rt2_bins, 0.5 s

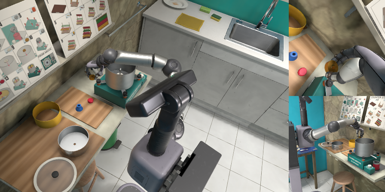R 573 -187 210, 1 0 -100, 98 19 1, 25, tips 13 19 105, 20 57 106, 5 57 105, -8 35 49. Base. Camera -54 388 1020, 31 -60 -74, -79 -60 16

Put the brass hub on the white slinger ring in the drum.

0 105 49 152 128 128 128 222 128 128 128 128 128 128 128 128 128 128 128 128 128 128 128
